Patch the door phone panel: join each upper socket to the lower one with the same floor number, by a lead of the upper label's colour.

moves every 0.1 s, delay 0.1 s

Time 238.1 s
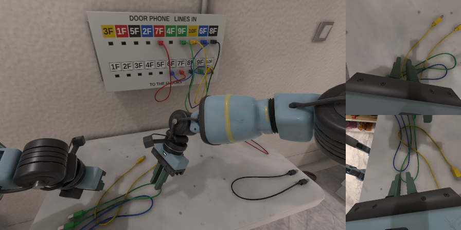C531 R488604318460586470440500580015e566528290 L444605317505593537599500488015e372546264 E502531

hold
R503509495501497499500 L502510495
R505519492501494498500 L504520491501501501500
R504522493500495499500 L503522493
R502519496500497499500 L502519497
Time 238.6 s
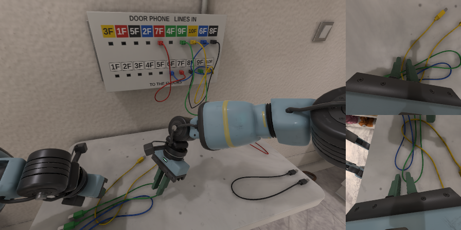C531 R489609316463587469436500577015e566529290 L445611315504593537599500487015e372548265 E502531

R502514498 L501514499
R500508499 L500509499
R500503500
hold
hold
R500501500500500500485 L500502500499500500485
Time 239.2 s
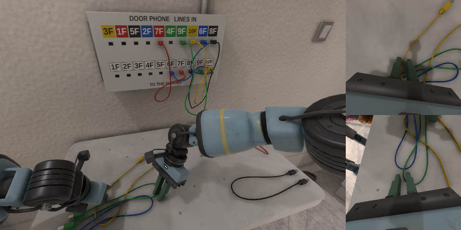C531 R490614315464588468435500576015e565533291 L445616315504592538599501487015e372551265 E502531

hold
hold
hold
hold
hold
R501497501498502502500 L500497499498500500500
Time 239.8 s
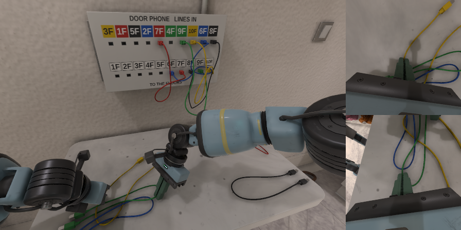C531 R490614315464588468435500576003e565533291 L445616315504593537599501487003e372551265 E502531

R501494502497504504500 L500492499496499500500
R502493502496507506500 L499490500495499500500e501490502
R502494502495508507500 L498491499493499501500
R502495502494508508500 L498492498492499501500
R503497502494508509500 L498493499492499501500
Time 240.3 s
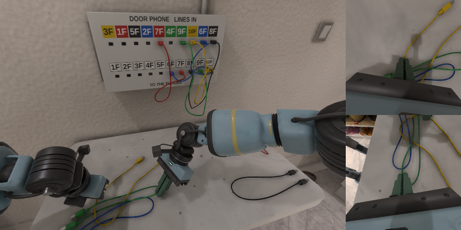C531 R490612316452581467443500582003e571535291 L445612314503596529599500489003e373548266 E502531

R503498502494509509500 L498495499492499501500
R502498502495508508500 L499495499492499501500
R502499502496507507500 L499496499493499501500
R502499502497506506500e512506498 L499497499495499500500
R501500501498504504500 L499498499497500500500
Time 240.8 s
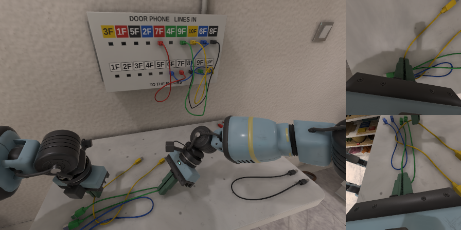C531 R492611317436570468455500590003e581541290 L444609313501599515600501491003e375546269 E502531

R500500500499502502500 L499499499498500500500
hold
hold
hold
L500500500
